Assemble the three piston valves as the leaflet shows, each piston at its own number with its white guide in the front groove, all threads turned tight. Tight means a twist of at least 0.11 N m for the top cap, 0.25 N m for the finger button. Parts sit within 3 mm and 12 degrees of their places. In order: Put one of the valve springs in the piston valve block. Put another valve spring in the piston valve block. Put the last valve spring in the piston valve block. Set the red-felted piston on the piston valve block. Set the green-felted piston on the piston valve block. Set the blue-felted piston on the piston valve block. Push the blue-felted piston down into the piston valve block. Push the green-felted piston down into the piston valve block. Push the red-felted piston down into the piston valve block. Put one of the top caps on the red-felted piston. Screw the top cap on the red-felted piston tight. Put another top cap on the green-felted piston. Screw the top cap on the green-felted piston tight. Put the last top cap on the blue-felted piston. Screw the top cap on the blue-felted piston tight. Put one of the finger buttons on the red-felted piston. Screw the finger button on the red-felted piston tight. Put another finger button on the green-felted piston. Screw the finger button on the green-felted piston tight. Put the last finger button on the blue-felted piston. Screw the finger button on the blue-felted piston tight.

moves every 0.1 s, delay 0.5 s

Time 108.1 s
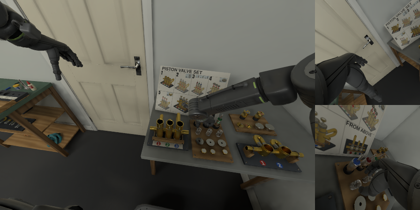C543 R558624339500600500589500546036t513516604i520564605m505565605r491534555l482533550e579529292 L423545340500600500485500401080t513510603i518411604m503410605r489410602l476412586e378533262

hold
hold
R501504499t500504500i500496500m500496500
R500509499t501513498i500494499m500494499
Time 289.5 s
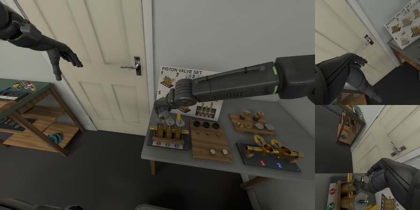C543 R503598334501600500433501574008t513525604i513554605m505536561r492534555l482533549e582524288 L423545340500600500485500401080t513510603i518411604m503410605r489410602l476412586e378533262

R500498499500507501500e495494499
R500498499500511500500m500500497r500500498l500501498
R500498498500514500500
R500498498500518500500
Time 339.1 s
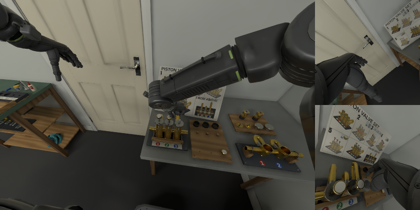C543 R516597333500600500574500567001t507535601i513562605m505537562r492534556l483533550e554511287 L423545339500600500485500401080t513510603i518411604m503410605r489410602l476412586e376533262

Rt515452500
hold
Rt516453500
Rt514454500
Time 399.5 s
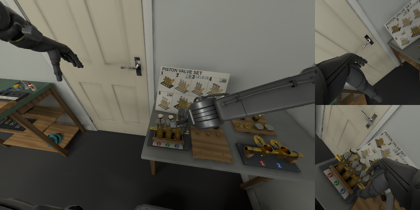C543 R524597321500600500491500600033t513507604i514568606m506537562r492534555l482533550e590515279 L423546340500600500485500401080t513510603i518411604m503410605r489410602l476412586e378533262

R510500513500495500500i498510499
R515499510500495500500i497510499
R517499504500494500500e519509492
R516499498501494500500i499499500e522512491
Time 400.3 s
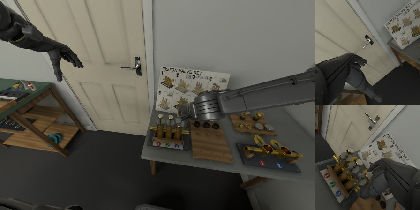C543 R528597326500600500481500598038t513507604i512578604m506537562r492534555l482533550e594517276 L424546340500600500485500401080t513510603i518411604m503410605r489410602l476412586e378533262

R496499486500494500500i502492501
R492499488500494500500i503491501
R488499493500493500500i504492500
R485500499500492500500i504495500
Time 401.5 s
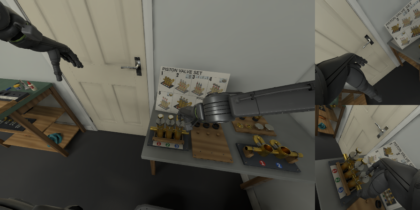C543 R526597323500600500460500592031t513507604i515565605m506537562r492534555l482533550e599521275 L423546340500600500485500401080t513510603i518411604m503410605r489410602l476412586e378533262

R517499493500494500500i499498500e517512488
R512499488500494500500i501496500e518511487
R507499485500494500500i501496500
R501500484500494500500i501496500
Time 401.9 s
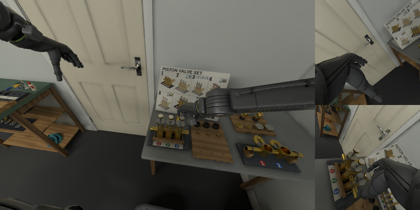C543 R530597327500600500454500589036t513507604i513575605m506537562r492534555l482533550e602524274 L424546340500600500485500401080t513510603i518411604m503410605r489410602l476412586e378533262

R496500485500494500500
R490500488500493500500i502497500
R486500493500493500500
R484500499500493500500i501501500
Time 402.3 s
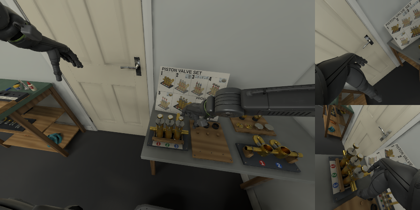C543 R534597324500600500448500585036t513507604i512574605m506537562r492534555l482533550e608527269 L423546340500600500485500401080t513510603i518411604m503410605r489410602l476412586e378533262

R486500506500494500500i500502500
R489499512500494500500
R494499517500494500500i499502500
R501499519500494500500
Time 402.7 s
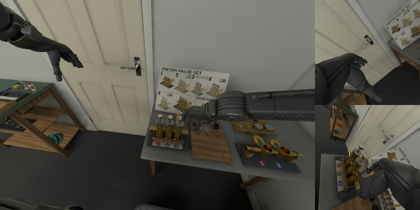C543 R531597321500600500442500581034t513507604i513570605m506537562r492534555l482533550e608528269 L423546340500600500485500401080t513510603i518411604m503410605r489410602l476412586e378533262

R505500516501495500500
R505500510
hold
R501499500
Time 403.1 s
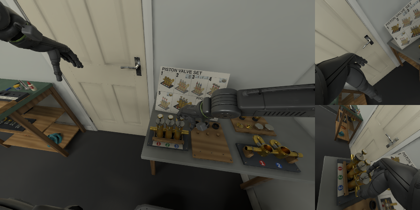C543 R527597324500600500436500577034t513507604i513571605m506537562r492534555l482533550e605527273 L423546340500600500485500401080t513510603i518411604m503410605r489410602l476412586e378533262

hold
hold
R497501503t500505500i500495500
R494503507
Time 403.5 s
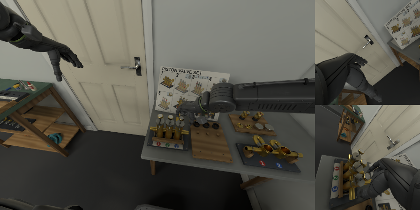C543 R528597328500600500433500574035t513507604i512572605m506537562r492534555l482533550e604528274 L423546340500600500485500401080t513510603i518411604m503410605r489410602l476412586e378533262

R493503507t500505500i500495500
Rt500504500i500495500e494498505
Rt500504500i500495500
Rt500504500
Rt500502500i500497500
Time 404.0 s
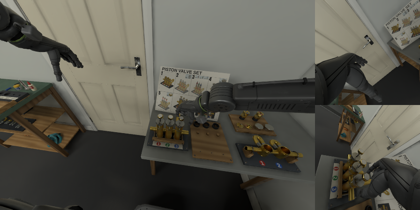C543 R527598330500600500433500574030t513510604i512568605m506537562r492534555l482533550e603528275 L423546340500600500485500401080t513510603i518411604m503410605r489410602l476412586e378533262

Rt500507499i501493499m500500498r500500499l500500499
Rt500501500i500499500m500499500r500501500l501500500
Ri500501500r500500501l501500500
Rt500503500i500497500m500500501r500500501l500500501
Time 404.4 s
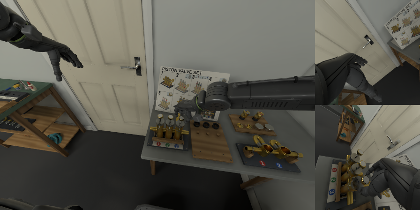C543 R526598331500600500433500574023t513515605i512563605m506537562r492534555l482533550e602527276 L423546340500600500485500401080t513510603i518411604m503410605r489410602l476412586e378533262

Rt500504500i500496500
Rt500505500
Rt500504500i500496500
Rt500504500i500496500
Rt500502500i500501500
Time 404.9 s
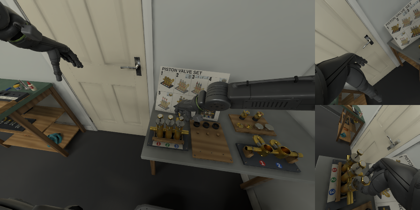C543 R526598331500600500433500574018t513517604i513561605m506536562r492534556l483533550e602527276 L423546340500600500485500401080t513510603i518411604m503410605r489410602l476412586e378533262

Rt502518494i503483494m500500499r500500498l500500499
Rt504535483i506466482m500500497l501500498
Rt507545470i510457468r500500497
Rm500500497l501500498
Ri509457468m500500497r500500498l501500498
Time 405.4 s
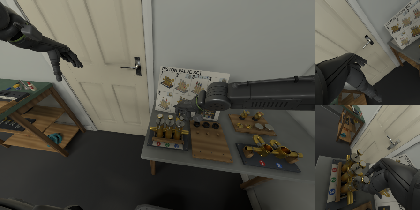C543 R526598331500600501433500574011t513522605i513556605m506537562r492534556l482533550e602527276 L423546340500600500485500401080t513510603i518411604m503410605r489410602l476412586e378533262

Rt507541472r500500498
R500498499500503500500t507540473i510454468m500500497r500500498l500500498
R500498499500507500500
R500498498500512500500m500500497r500500498l500500498
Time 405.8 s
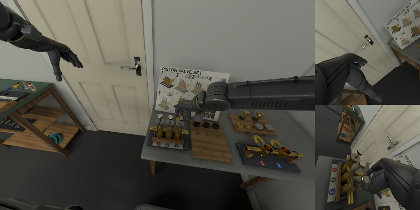C543 R526598331500600500433500574007t513526604i513555605m506537560r492534553l483533549e602528276 L423546340500600500485500401080t513510603i518411604m503410605r489410602l476412586e378533262

R500498498500514501500
R500499498500518500500
R500499498500522500500t507539474m500501498r500501498l500501499
R500499498500526500500
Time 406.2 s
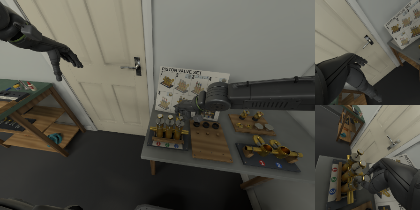C543 R526598331500600500434500575006t513528603i513558604m506537556r492534551l483533546e601527277 L423546340500600500485500401080t513510603i518411604m503410605r489410602l476412586e378533262

R499499499500529500500e486495510
R499499499500530500500
R499499499500530500500i511453467r500501499l500501499
R500499499500530500500
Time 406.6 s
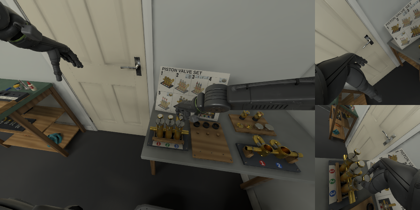C543 R526598330500600500448500585006t512529603i513558604m506537554r492534550l482533545e600527277 L423546340500600500485500401080t513510603i518411604m503410605r489410602l476412586e378533262

R500499500500530500500e477494513
R500499500500530500500
R500499500500530500500e472490512
R500499500500530500500e468485510
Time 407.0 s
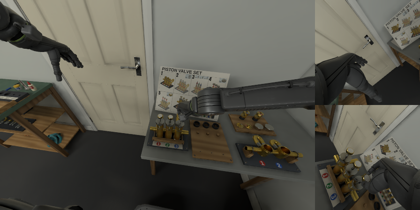C543 R526598330500600500478500598006t512529603i513558604m506538552r492534548l482534544e596526281 L423546340500600500485500401080t513510603i518411604m503410605r489410602l476412586e378533262

R500499500500530499500e461477507
R500499500500530499500e457473504
R501499500500530499500e456475502
R501499500500530500500
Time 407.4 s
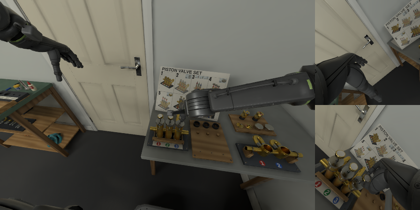C543 R526598330499600500513500599006t512529603i512558604m506538552r492535548l482535543e589524285 L423546340500600500485500401080t513510603i518411604m503410605r489410602l476412586e378533262

R501499500500530500500e464487502
R501499500500525500500e469489501
R502499500500516500500
R502499499
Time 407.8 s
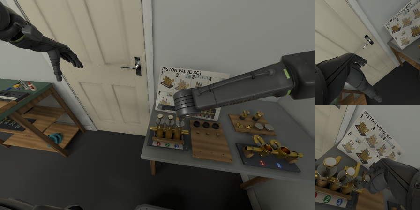C543 R526598330500600500546500589006t512529603i512558604m506538552r492535548l482535543e575516287 L423546340500600500485500401080t513510603i518411604m503410605r489410602l476412586e378533262

hold
hold
R502499499499500500500t512538474r499501499
hold
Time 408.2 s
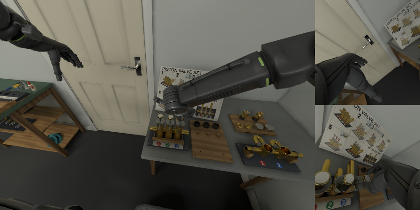C543 R526598331500600501571499570006t509529602i513558604m506538552r492535548l482535543e566512287 L424546340500600500485500401080t513510603i518411604m503410605r489410602l476412586e378533262

hold
R502499499500505500500
R502499499500509500500
R502499500499513500500e486497501
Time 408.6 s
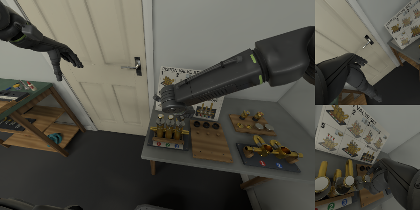C543 R526598331500600501574499567006t509529602i513558604m506538552r492535547l482535543e565512287 L424546340500600500485500401080t513510603i518411604m503410605r489410602l476412586e378533262

R502499500499513500500t513539474i511454468l500501500e481493498
hold
R502499499500505500500
hold
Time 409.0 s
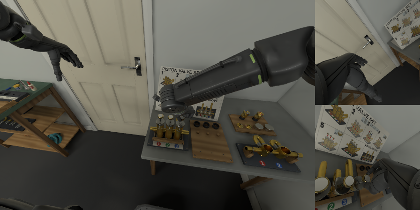C543 R526598331500600501577499564006t509529603i513558604m506538552r491536547l482535543e564512287 L424546340500600500485500401080t513510603i518411604m503410605r489410602l476412586e378533262

hold
hold
R502499499500502500500t514539473i511454469
R502499499500504500500
